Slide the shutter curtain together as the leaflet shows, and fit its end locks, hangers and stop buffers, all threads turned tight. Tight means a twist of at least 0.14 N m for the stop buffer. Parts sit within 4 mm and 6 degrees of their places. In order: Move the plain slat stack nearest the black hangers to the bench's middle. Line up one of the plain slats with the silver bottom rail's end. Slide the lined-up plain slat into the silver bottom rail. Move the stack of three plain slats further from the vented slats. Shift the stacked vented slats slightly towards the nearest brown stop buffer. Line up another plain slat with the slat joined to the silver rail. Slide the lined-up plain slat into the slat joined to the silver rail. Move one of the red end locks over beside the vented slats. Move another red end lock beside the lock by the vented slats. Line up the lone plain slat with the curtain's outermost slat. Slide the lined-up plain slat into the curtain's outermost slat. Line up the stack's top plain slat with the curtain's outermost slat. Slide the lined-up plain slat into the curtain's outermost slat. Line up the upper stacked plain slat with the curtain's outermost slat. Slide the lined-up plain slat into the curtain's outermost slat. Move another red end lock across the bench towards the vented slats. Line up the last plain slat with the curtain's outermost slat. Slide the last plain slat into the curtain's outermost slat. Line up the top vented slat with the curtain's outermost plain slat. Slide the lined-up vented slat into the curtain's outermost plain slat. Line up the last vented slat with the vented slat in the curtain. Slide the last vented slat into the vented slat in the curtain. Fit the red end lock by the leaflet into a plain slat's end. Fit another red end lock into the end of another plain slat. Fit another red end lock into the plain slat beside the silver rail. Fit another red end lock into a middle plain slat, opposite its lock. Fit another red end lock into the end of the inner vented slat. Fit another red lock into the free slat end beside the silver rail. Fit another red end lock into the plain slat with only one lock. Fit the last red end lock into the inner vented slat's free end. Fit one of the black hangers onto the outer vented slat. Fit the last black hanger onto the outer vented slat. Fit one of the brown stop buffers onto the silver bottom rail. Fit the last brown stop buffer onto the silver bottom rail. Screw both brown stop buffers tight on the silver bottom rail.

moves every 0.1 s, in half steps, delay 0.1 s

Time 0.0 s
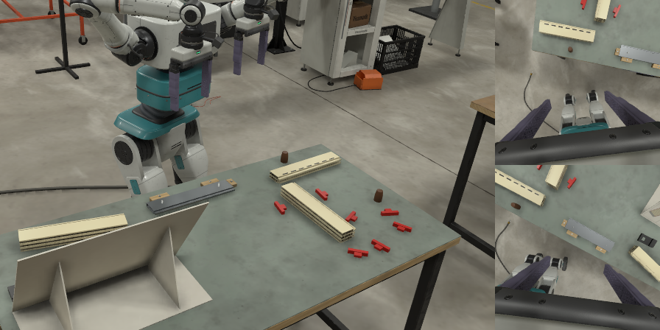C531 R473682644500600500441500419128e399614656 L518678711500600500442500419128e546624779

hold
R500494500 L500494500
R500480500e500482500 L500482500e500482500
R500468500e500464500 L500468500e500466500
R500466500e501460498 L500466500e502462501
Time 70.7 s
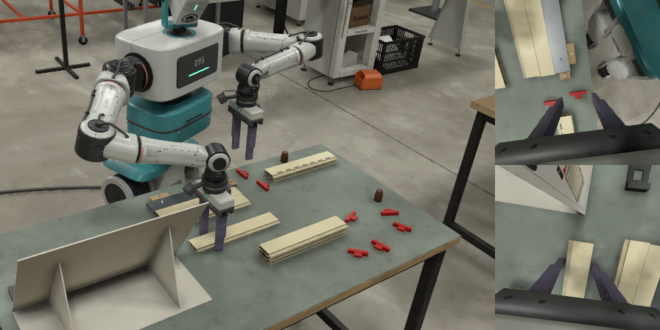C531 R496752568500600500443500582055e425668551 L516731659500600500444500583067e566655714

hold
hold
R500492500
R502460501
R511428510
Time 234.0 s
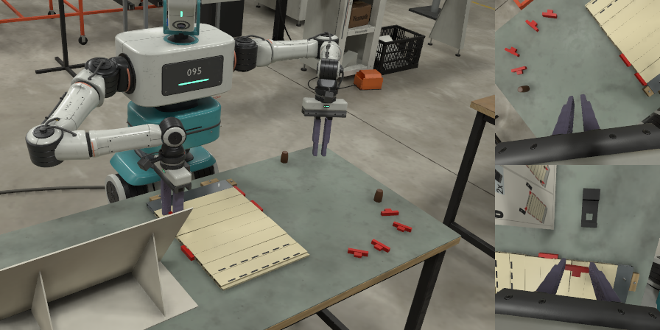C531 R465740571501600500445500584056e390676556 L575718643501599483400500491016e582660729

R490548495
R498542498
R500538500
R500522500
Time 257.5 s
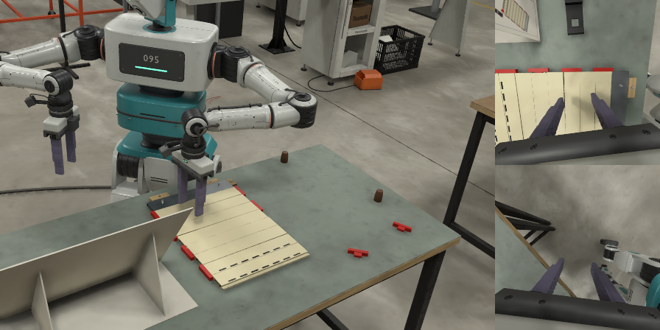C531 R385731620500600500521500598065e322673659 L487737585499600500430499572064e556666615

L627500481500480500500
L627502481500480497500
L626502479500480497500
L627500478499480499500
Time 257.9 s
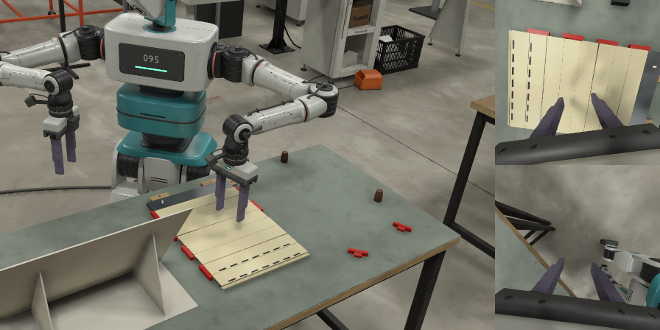C531 R385731620500600500521500598065e322673659 L515737581499600500420499560064e571665631

L627500478499482499500
L627500481501482499500
L626500479501480499500
L627500478499480499500
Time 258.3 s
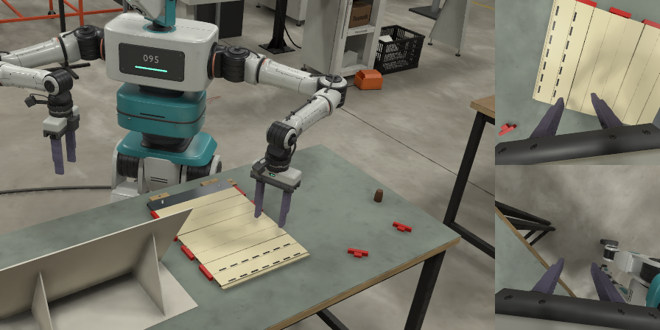C531 R385731620500600500521500598065e322673659 L543737576499600501412499548064e577663643

L627500481499480499500
L626500479499480499500
L626500477500480497500
L627500478500480497500
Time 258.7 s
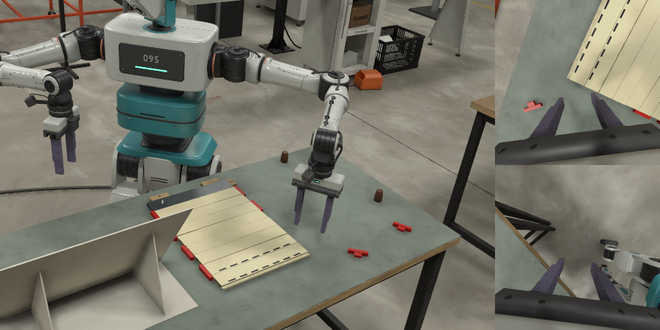C531 R385731620500600500521500598065e322673659 L567737573499600500407499536064e579663647

L626500479499482499500e494498481
L619504480499482499500e488500471
L592514483500486497500e482504465
L557522487500492497500
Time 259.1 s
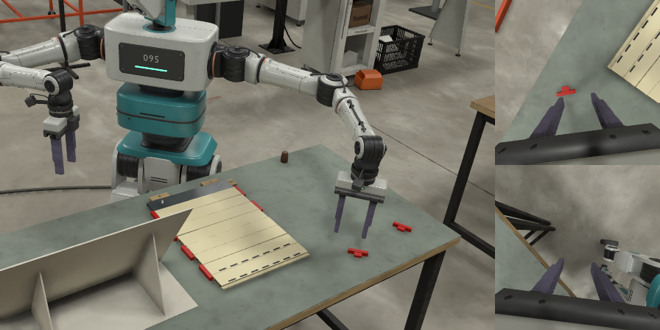C531 R385731620500600500521500598065e322673659 L595739569498600501402498522064e576664640

L527516492499496496500
hold
L501500499
hold
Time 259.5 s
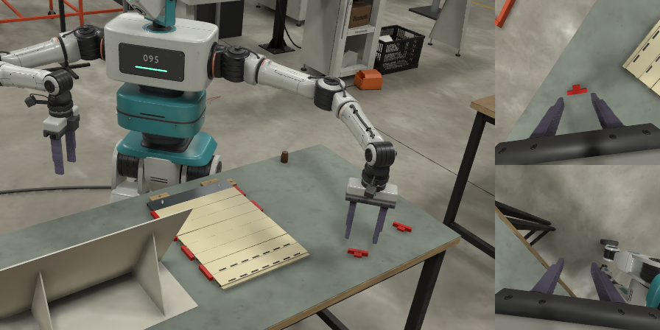C531 R385730620500600500521500598065e322673659 L599741568500600500402500520064e575664638

hold
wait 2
L499526499500500500517
L496550498
L497556500
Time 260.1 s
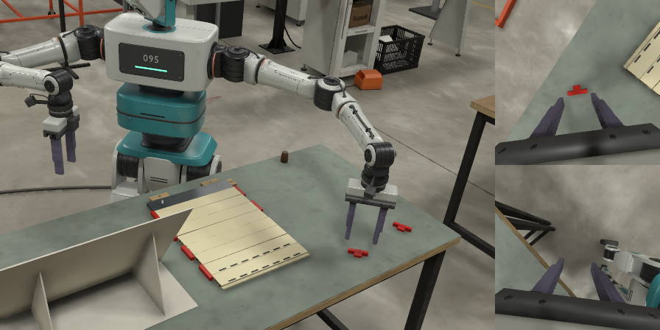C531 R385731620500600500521500598065e322673659 L599744567500600500402500520064e574666637

L500546500499498501500
L500526500
L500508500500500500500
hold
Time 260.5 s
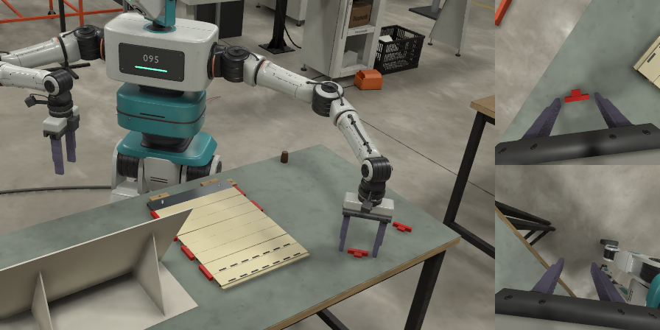C531 R385730620500600500521500598065e322673659 L599752567500600500402500519082e573668636

hold
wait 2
L500500500500500500469
hold
hold
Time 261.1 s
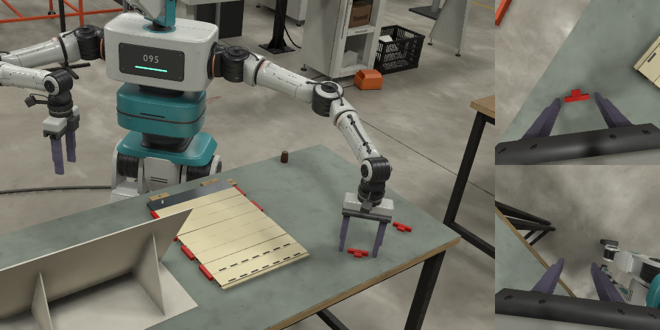C531 R385731620500600500521500598065e322673659 L599752567500600500402500519081e573668636

hold
hold
hold
L500486500
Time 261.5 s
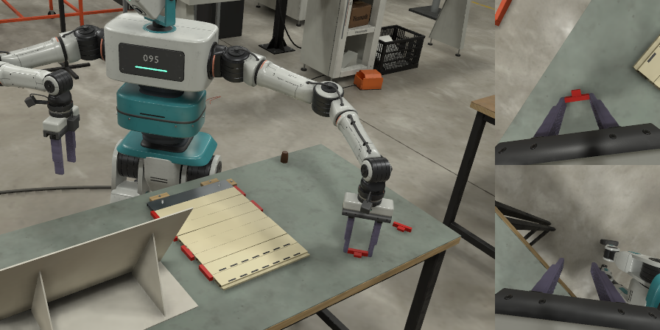C531 R385731620500600500521500598065e322673659 L599752567500600500402500519056e573668636

L500460500500500500494
L500436500
L500424500
L500428500
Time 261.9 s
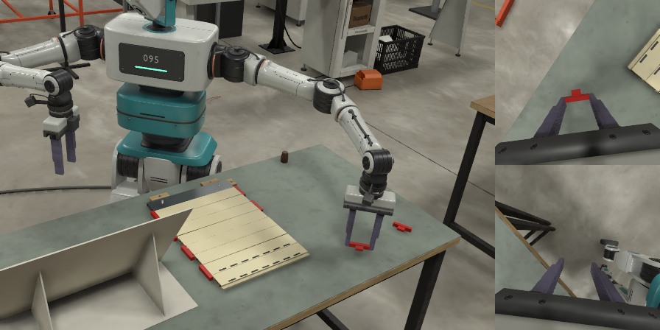C531 R385731620500600500521500598065e322673659 L599744567500600500402500519056e575665638

L500440500
L500462500
L500484500
hold
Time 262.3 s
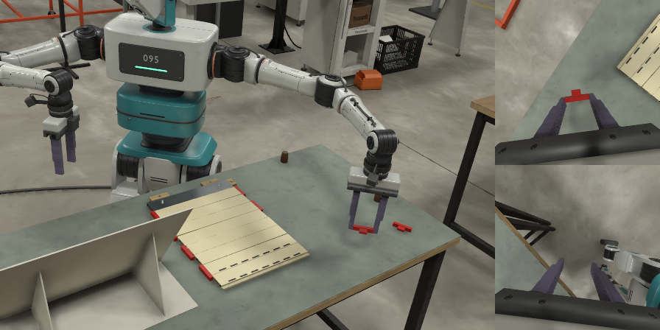C531 R385731620500600500521500598065e322673659 L599731567500600500402500519055e575663639

hold
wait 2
B501500504
B503500515
B505500531
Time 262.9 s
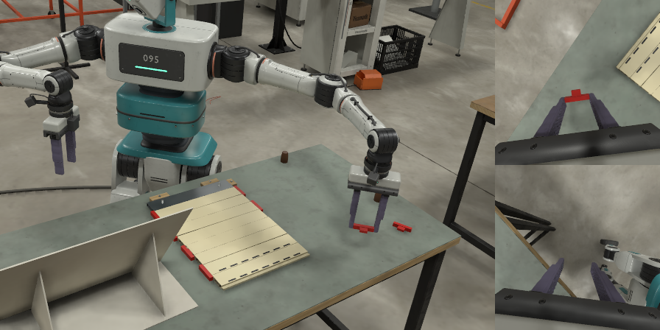C531 R385731619500600500520500598065e322673656 L600731568500600500402500518055e576663640

R502500499 L501502502 B508500546
L503500503 B510501558
R502500499 B512501565
L501500502 B512501568
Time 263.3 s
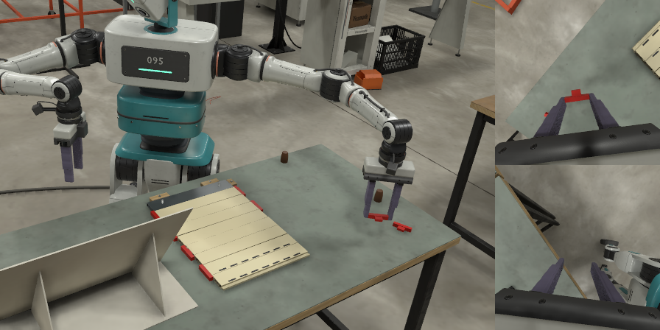C531 R398731607500600500505500600065e331673632 L617731589500600500400500504055e584663658

R502500499 B512500567
B511500562
B510501553
L499500498 B507501541
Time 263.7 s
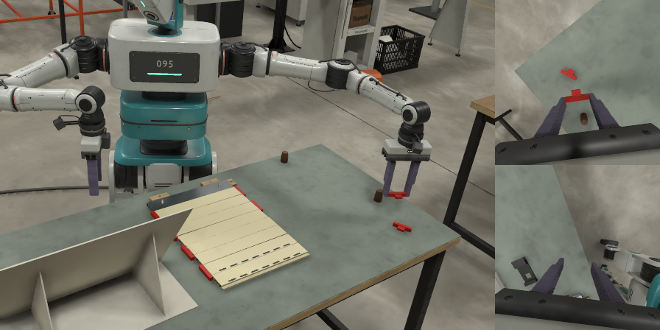C531 R414731594500600500488500599065e342673610 L633731616500600500401500486055e587662676

R498500501 B504500525
L499500498 B502500510
R496500501 L497498497
hold
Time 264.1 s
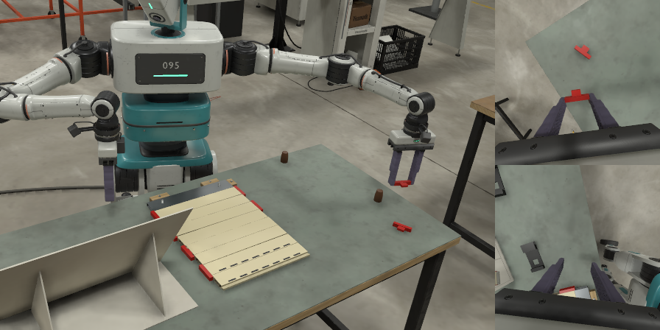C531 R423731590500600500479500598065e349673600 L639731629500600500403500478055e589663684

hold
hold
hold
L495500497500502500500
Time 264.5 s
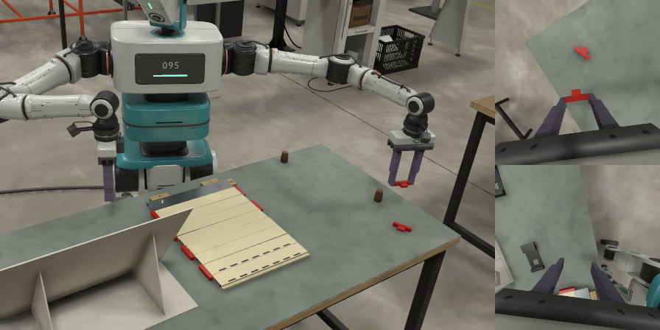C531 R423731590500600500480500598065e349673600 L639731629500600500403500478055e589663684

L465502488500514500500
L430504478500526500500
L404506469500536500500
L388508464501542502500
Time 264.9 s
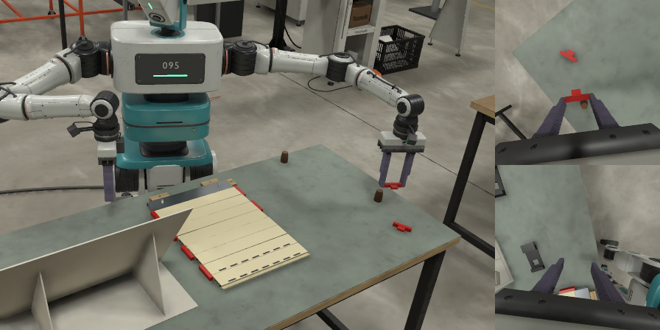C531 R423731590500600500480500598065e349673600 L629732625501600500400501491055e589662688

L381508462501544502500
L381508462499544503500
L379508461499544504500
L379508461501544504500
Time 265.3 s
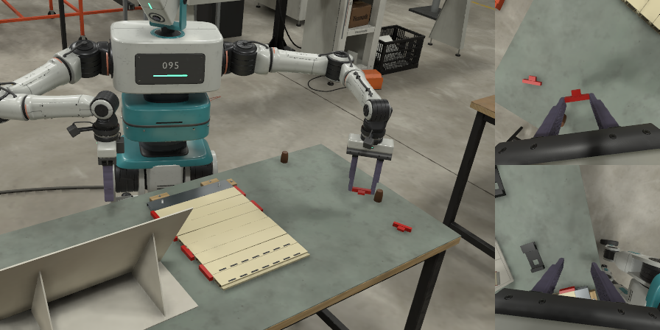C531 R423731590500600500480500598065e349673600 L604734617501600500403501524055e589663691

L380508460501546502500
L380508460501546502500e499504458
L380508460501544502500e496504449
L380506460501544502500e493506439
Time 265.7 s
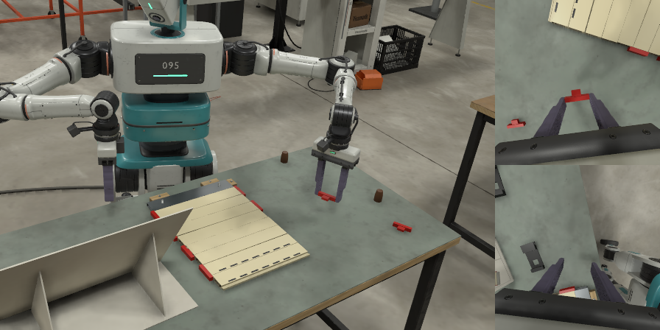C531 R423731590500600500480500598065e349673600 L577735609500600500417500555055e589664684

L381510462501544502500e489508432
L388514464498542501500
L414530473498532501500
L444546482501522502500
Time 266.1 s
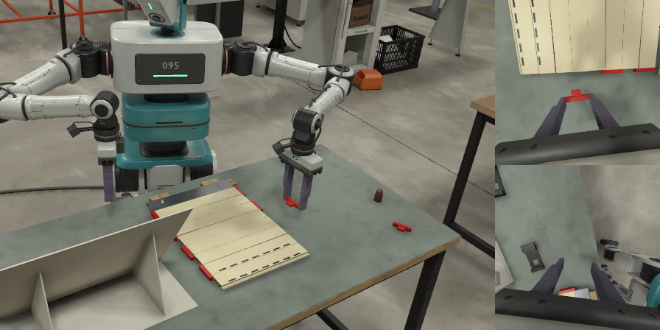C531 R423731590500600500480500598065e349673600 L551739600501600500440500580055e585667666

L474550489
L491548497498502501500
L498542501
L500536500
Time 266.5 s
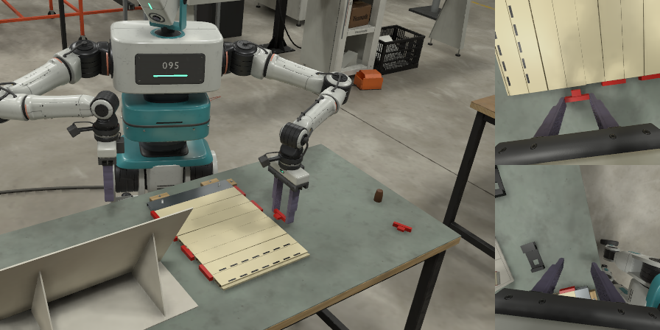C531 R423731590500600500479500598065e349673600 L547750599500600500444500583055e584671663

L502522499500500500500
L500508500
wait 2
L500502500
L497502499
L494502495
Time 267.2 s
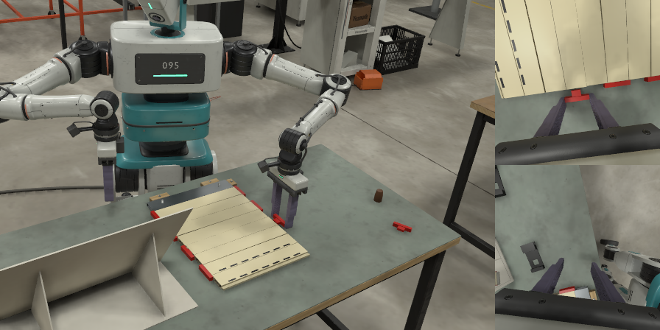C531 R423731590500600500480500598065e349673600 L547752599500600500444500583055e584672663

L489502493
L482502489
L479502486
L486502490
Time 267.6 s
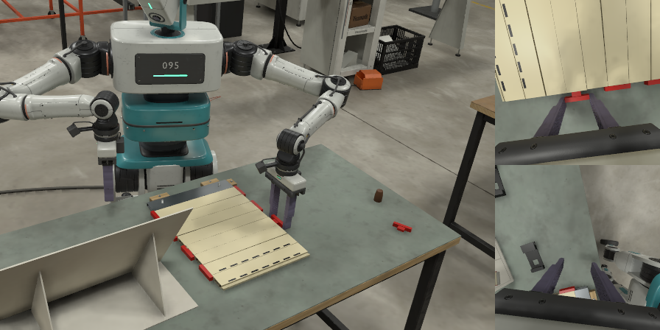C531 R423731590500600500480500598065e349673600 L545752597500600500444500583055e583673661

hold
hold
hold
L500502500500500500510
L500502500500500500509
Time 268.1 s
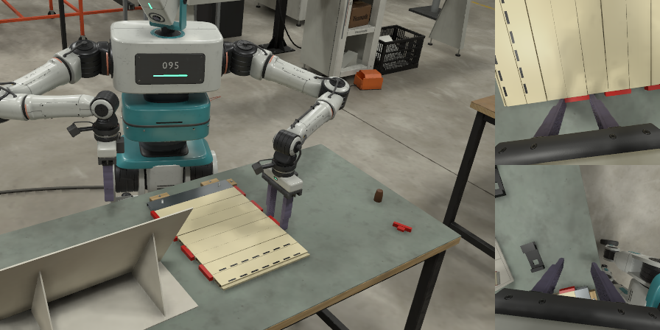C531 R423731590500600500480500598065e349673600 L543752596500600500444500583055e582673659

hold
hold
L500500500
L500492500
L500478500
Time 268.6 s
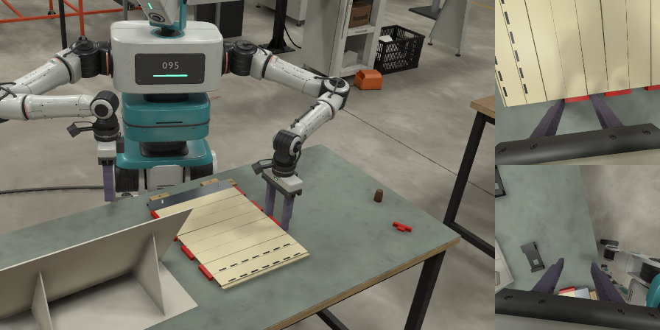C531 R423731590500600500480500598065e349673600 L543752596500600500444500583064e582673659

L501448502
L501420504500496500500e509466510
L506396513499486503500e513458521
L509380522497476505500e515460533
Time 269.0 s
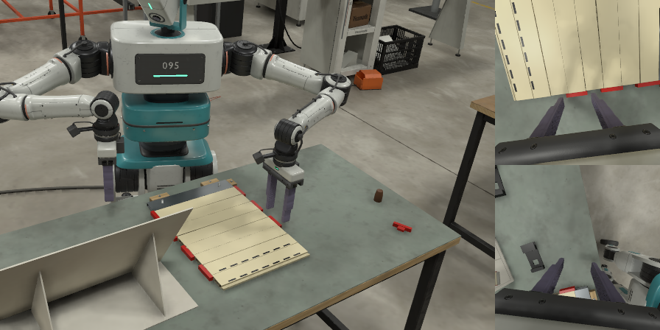C531 R423731590500600500480500598065e349673600 L543739597500600499442500581064e584666662

L512374532496468508500e518458545
L514372538494462508500
L515370539494460506500
L514368538494458506500
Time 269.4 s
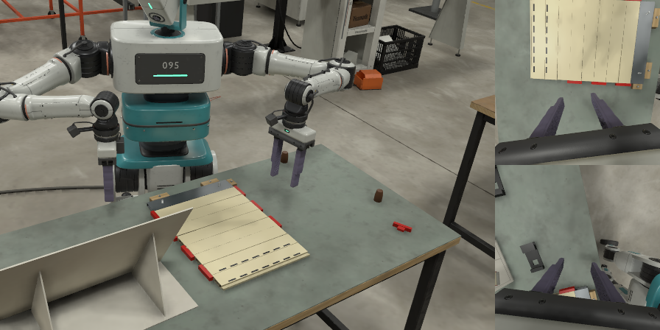C531 R423731590500600500480500598065e349673600 L546711604495600494423501564064e587658672

L514372538494458506500
L516376537494460506500
L514392531493466504500
L512416524495474504500
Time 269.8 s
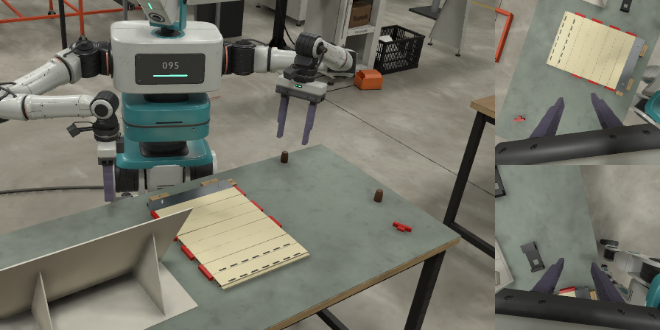C531 R423731590500600500480500598065e349673600 L549686611494599487409500541064e588654677

L506452513499484503500
L501484504
L500498500
hold
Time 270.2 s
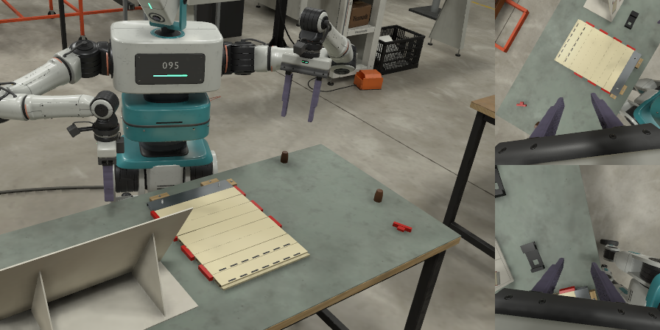C531 R423731590500600500480500598065e349673600 L550675614494598484404499529064e587651677

hold
B496500502
B487500506
B477500512
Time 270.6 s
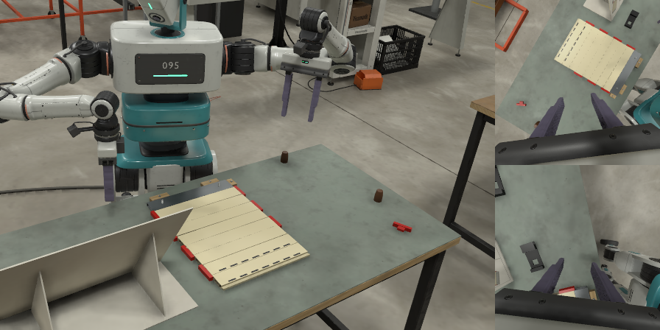C531 R423731591500600500479500598065e349673601 L550675617495599484404499529064e587651680

B467499518
B457499523
L501500502 B449499527
R500498502 B443499530
